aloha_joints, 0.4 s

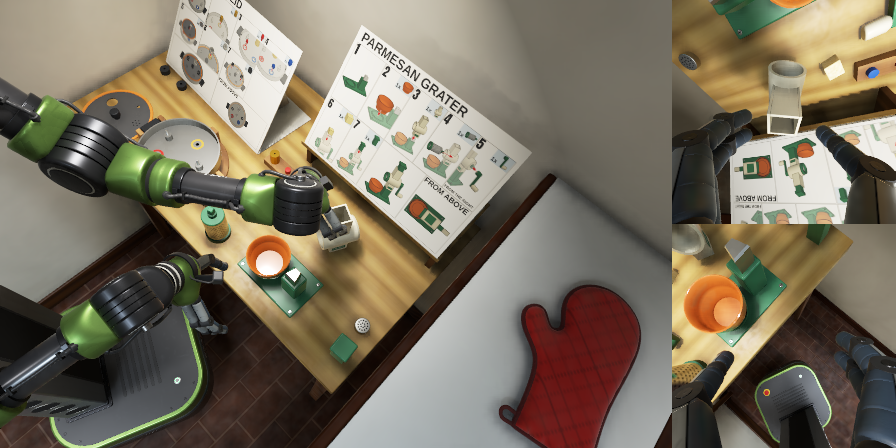R joints -15 -27 128 22 -61 112, 397 -140 124, 39 -16 -91, -35 -93 2, 112, tips 0 -65 146, 12 64 147, -12 63 147. L joints -36 36 64 -47 -101 -57, 658 -67 185, 42 -3 -91, 6 100 0, 70, tips 0 44 146, 12 -43 147, -12 -43 147. Torso joints 749. Camera 442 -413 961, 25 37 -90, 92 -38 10
[-0.634, 0.621, 1.119, -0.815, -1.764, -0.987, 0.55, 0.000, 0.044, 0.146, 0.012, -0.043, 0.147, -0.012, -0.043, 0.147, -0.255, -0.464, 2.231, 0.382, -1.068, 1.960, 0.89, 0.000, -0.065, 0.146, 0.012, 0.064, 0.147, -0.012, 0.063, 0.147, 0.749]

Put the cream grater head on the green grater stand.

[-0.619, 0.686, 0.893, -0.807, -1.641, -0.887, 0.45, 0.000, 0.037, 0.146, 0.012, -0.036, 0.147, -0.012, -0.036, 0.147, -0.255, -0.464, 2.231, 0.382, -1.068, 1.960, 0.88, 0.000, -0.065, 0.146, 0.012, 0.065, 0.147, -0.012, 0.064, 0.147, 0.749]
